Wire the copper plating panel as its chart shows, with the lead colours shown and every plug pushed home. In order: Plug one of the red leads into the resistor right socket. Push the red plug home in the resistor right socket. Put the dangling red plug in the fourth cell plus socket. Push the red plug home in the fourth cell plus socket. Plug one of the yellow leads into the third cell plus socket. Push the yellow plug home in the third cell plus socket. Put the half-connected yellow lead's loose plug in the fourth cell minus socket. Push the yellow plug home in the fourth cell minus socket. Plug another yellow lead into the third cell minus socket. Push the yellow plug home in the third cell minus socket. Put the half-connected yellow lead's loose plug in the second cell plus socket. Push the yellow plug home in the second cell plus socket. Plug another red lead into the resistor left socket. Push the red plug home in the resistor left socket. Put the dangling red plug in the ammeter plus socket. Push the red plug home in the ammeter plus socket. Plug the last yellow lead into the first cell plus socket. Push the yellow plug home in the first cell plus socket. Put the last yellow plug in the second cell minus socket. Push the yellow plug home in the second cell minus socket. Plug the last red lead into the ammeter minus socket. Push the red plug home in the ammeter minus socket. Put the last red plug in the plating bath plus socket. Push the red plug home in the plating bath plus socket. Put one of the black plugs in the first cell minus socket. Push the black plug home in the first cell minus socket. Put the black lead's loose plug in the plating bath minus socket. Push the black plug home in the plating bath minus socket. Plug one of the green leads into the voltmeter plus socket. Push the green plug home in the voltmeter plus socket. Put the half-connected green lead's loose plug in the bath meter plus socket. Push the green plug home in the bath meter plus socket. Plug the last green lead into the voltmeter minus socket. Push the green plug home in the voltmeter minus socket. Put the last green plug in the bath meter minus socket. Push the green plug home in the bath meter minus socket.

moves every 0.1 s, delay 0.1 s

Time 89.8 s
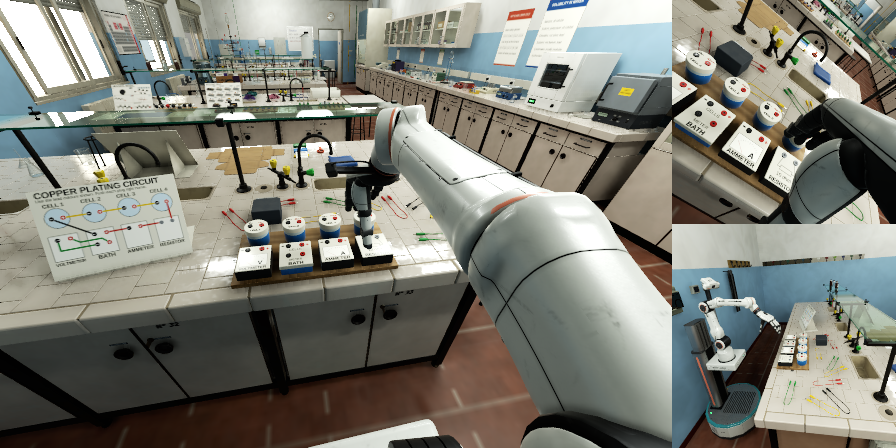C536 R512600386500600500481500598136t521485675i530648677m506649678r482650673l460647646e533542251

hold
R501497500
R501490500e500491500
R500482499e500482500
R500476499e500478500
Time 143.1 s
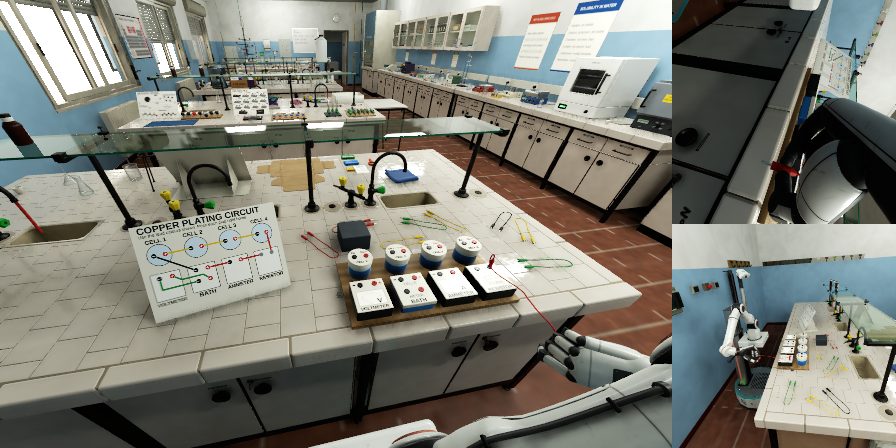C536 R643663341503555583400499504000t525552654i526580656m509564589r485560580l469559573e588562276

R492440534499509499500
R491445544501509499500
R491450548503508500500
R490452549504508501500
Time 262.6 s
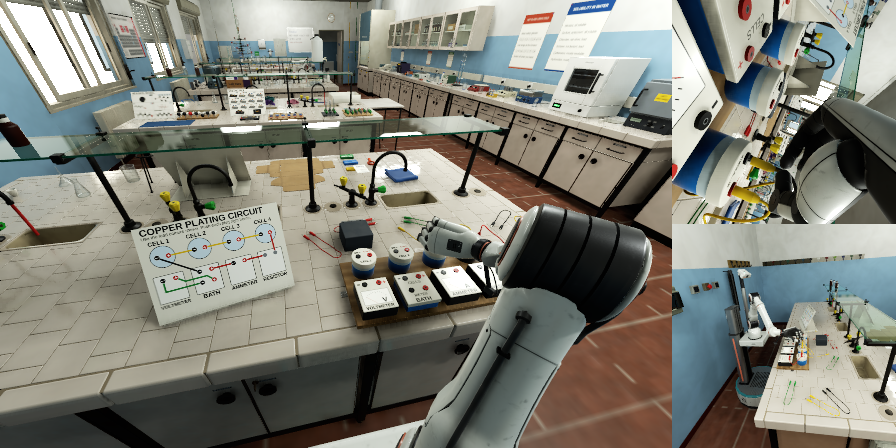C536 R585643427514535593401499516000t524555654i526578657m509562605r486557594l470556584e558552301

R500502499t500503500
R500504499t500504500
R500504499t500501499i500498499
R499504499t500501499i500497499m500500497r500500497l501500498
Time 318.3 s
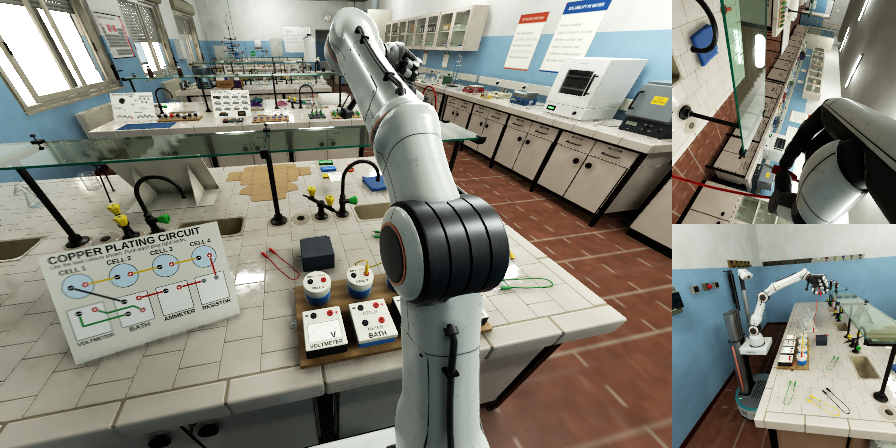C536 R560534433587548510492493599000t524552654i526578656m509564589r485561579l469559572e526549303

R559495463503519513500
R556509459503521513500
R554516456504523512500
R553519456504523512500
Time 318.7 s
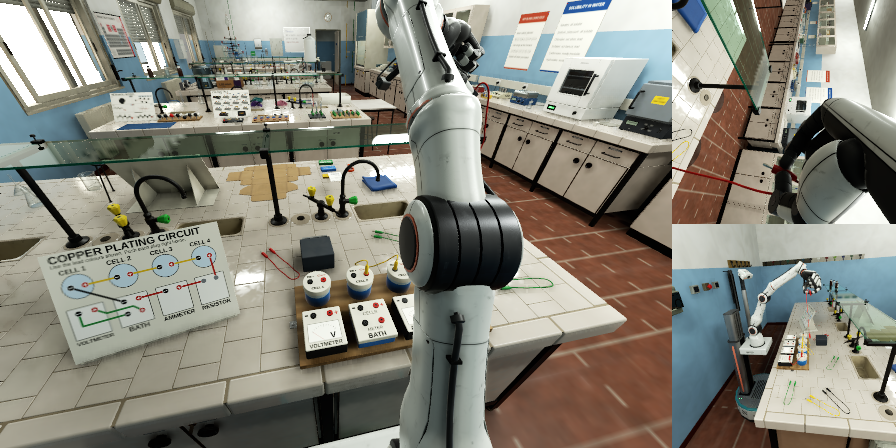C536 R588536414574566486527490596000t524552654i526578656m509564589r485561579l469559572e533548302

R552520455504523511500
R552520455505524511500
R551522456505524510500
R550525456505524509500
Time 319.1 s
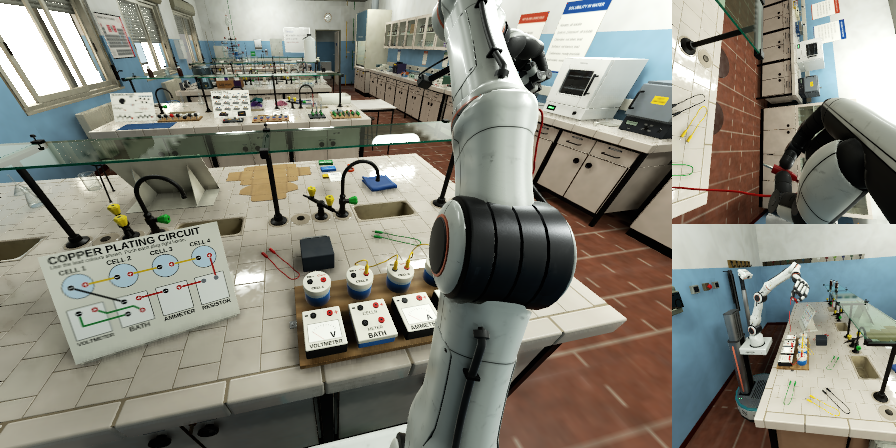C536 R610546394553579470559491580000t524552654i526578656m509564589r485561579l469559572e539546297

R545533456505523508500
R538543458504521507500
R529551461504519506500
R522555464504517506500
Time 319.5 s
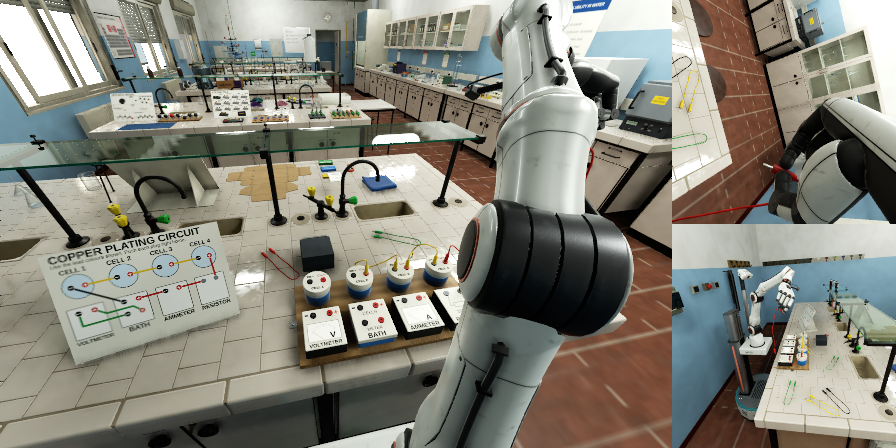C536 R625561378534586463580494560000t524552654i526578656m509564589r485561579l469559572e541544289

R517551468504515505500
R514544472503512503500
R510535479502510502500
R506527484502508502500
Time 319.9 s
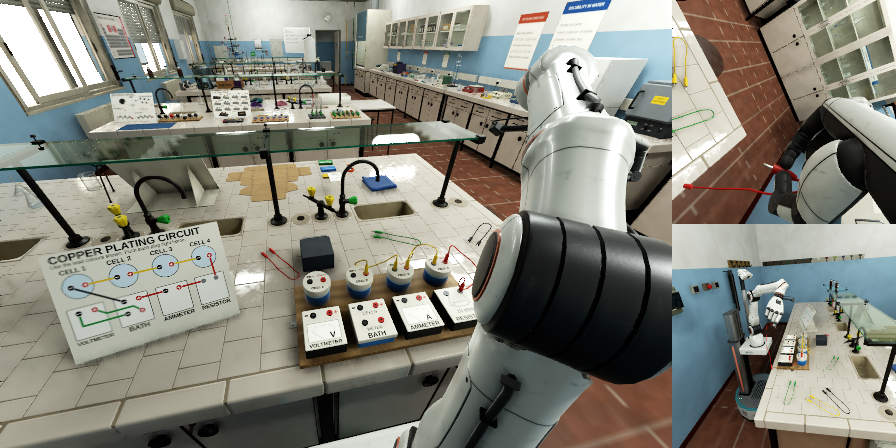C536 R632582365520590462591497542000t524552654i526578656m509564589r485561579l469559572e540542282

R503516489501505501500
R501506495
R500500499500500500500t502508497
R499500500t501505498i501495497
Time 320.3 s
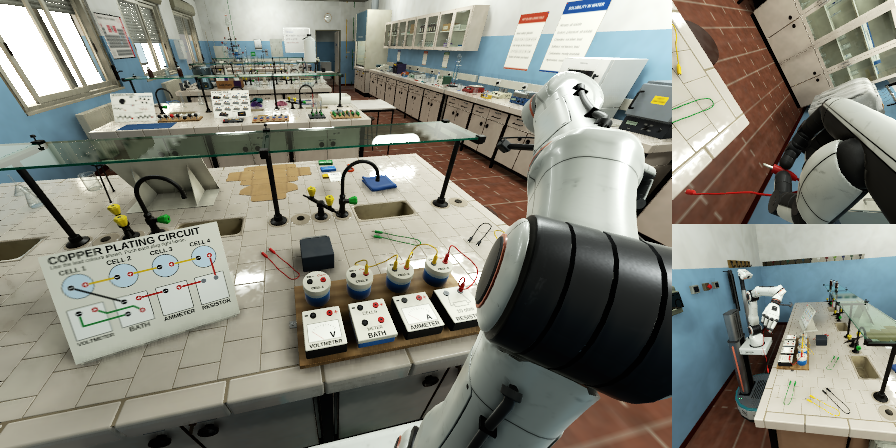C536 R633588362517591462593498536000t524552654i526578656m509564589r485561579l469559572e540542281

Rt501503499i501496498
Rm500500501
Rr500500501 B498502500
Rl501500501 B492509500
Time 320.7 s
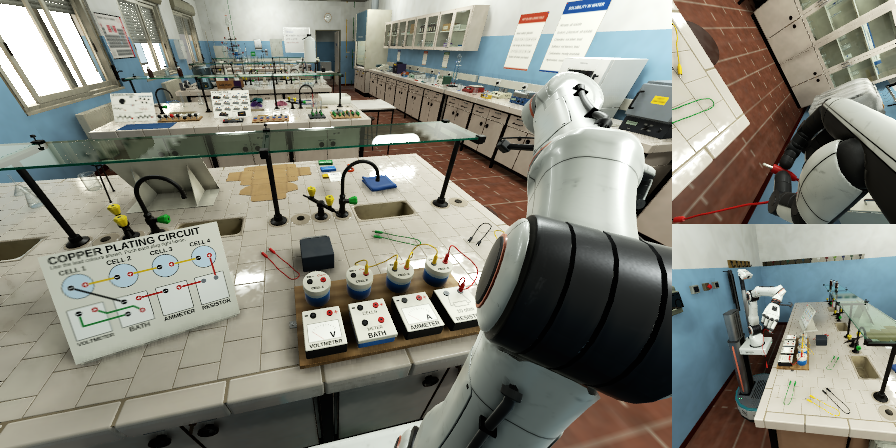C536 R633588362517591462593498537000t525552654i526578657m509564589r485561579l469559572e540542281

B483518500
B474528500
B467535500
B462541501
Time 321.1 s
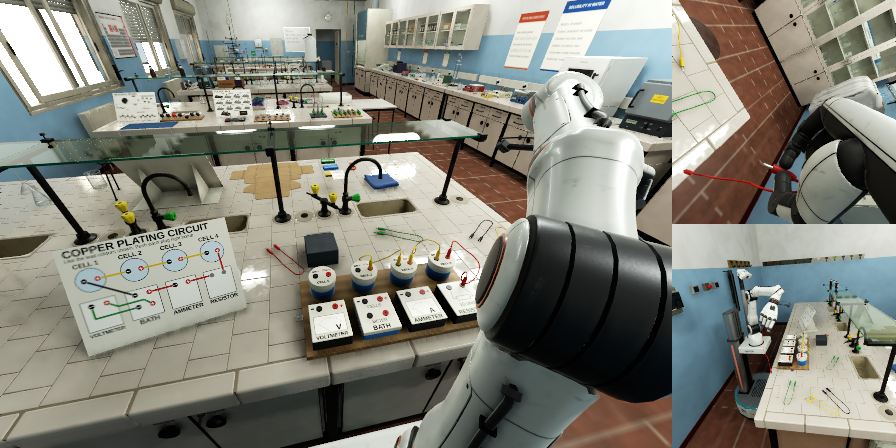C536 R633588361516591462593498537000t525552654i526578657m509564590r485561581l469559573e538542278

B460544501
B459545500
B458545500
B461542500
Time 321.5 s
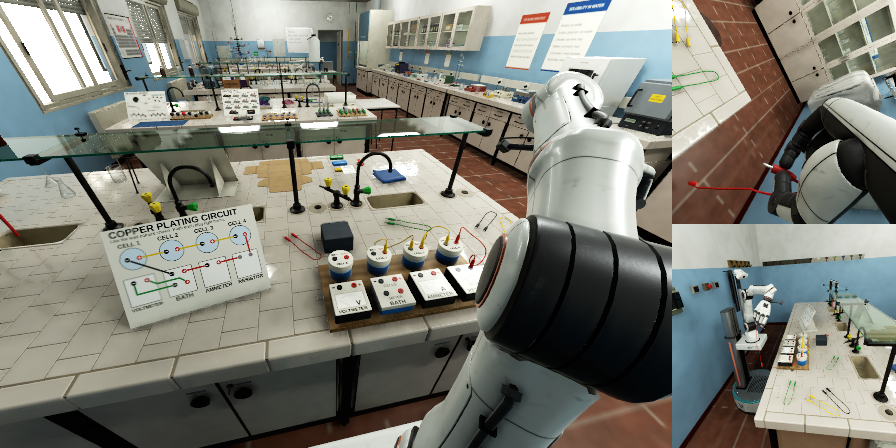C536 R633588362517591462593498537000t525552654i526578657m509564590r485561581l469559573e538542278

B466536500
B473529500
B481520501
B490511500
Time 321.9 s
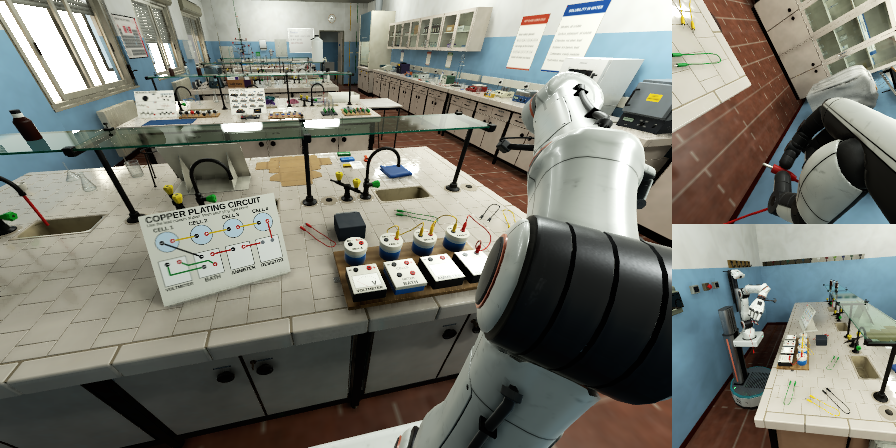C536 R633588362517591463593498537000t525552654i526578657m509564590r485561581l469559573e540542282

hold
hold
hold
hold
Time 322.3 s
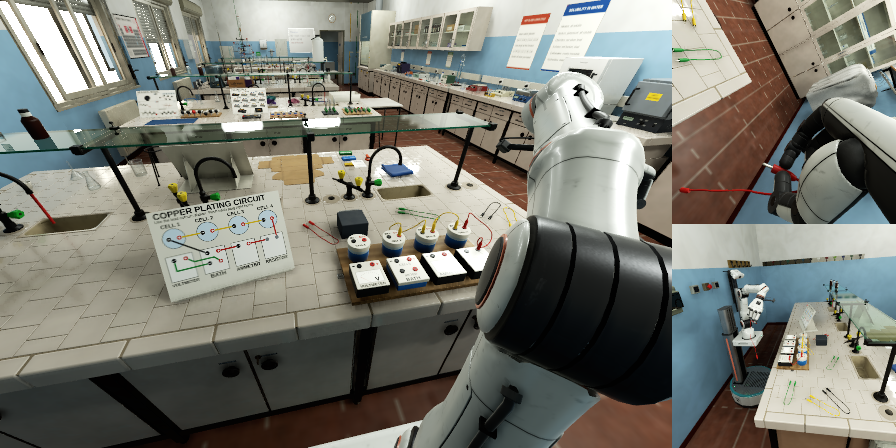C536 R633588362517591463593498537000t525552654i526578657m509564590r485561581l469559573e540542281

hold
hold
hold
hold
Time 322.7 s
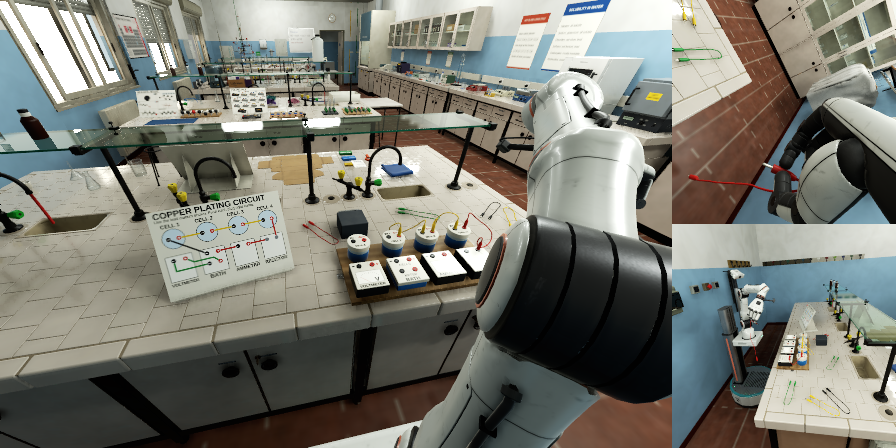C536 R633588362517591462593498537000t525552654i526578657m509564590r485561581l469559573e540542281

hold
hold
hold
R500502498506504502500
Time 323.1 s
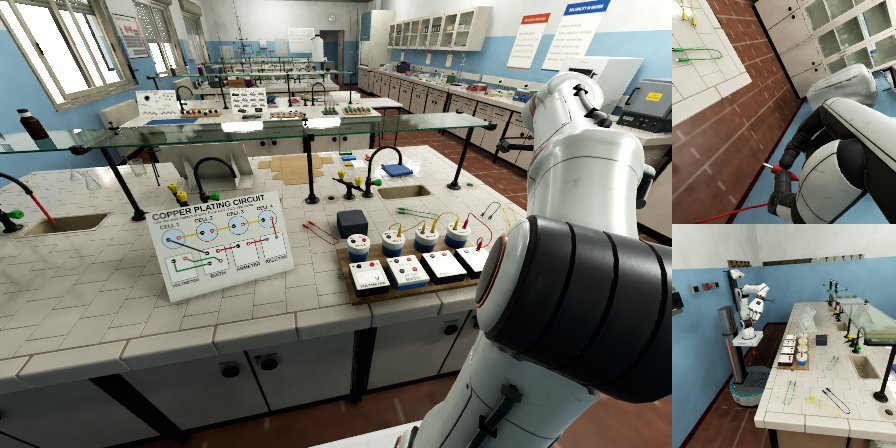C536 R633588362517591462593498537000t525552654i526578657m509564590r485561581l469559573e540542281

R501506496511508504500
R501515496514511504500t501504498
R501526499515511504500
R500544504511508503500
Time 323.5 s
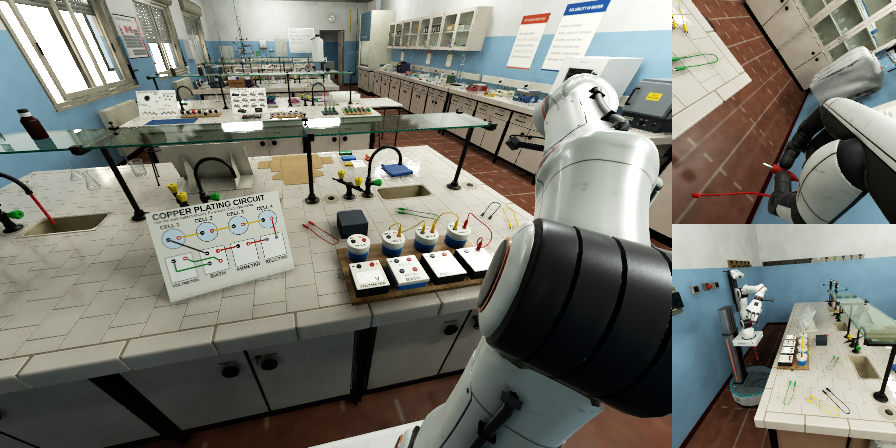C536 R633595362506598479597499522000t525552654i526578657m509564590r485561581l469559573e539542278

R499558509507506503500t501505498r500500499
R498562513506508505500t501506498i501495498
R498555514508513508500i501494497l500500499
R499538513511519512500t501507497i501493497m500500499
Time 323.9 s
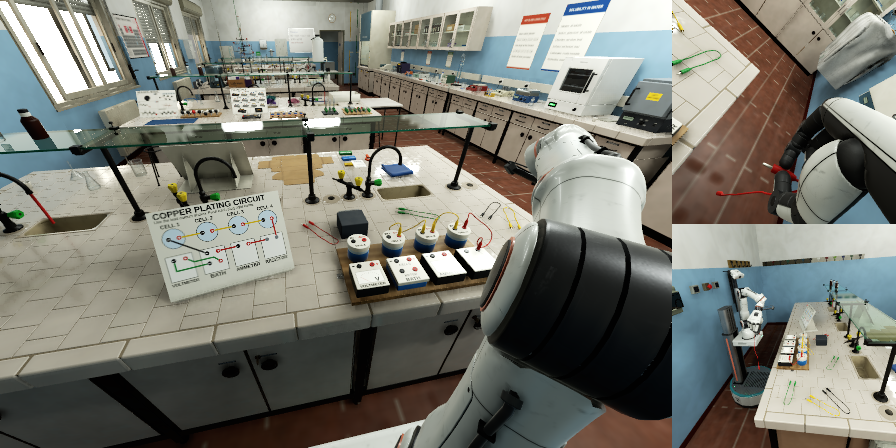C536 R632618366497599488599504511000t525552654i527578657m509564590r486561580l469559573e542543282

R499519512513524516500t501508496i501492496
R500508512513527518500
R500506512512528518500
R499506511511528518500
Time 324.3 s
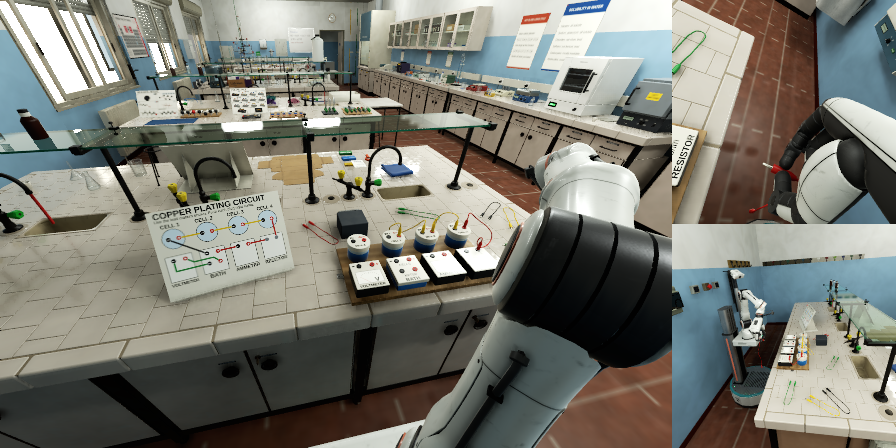C536 R631627374471595515590532472000t525552655i526578657m509564589r486561580l468559572e551546290

R498505511510528519500
R498505512508528519500
R498506512507529519500
R497507512507528519500
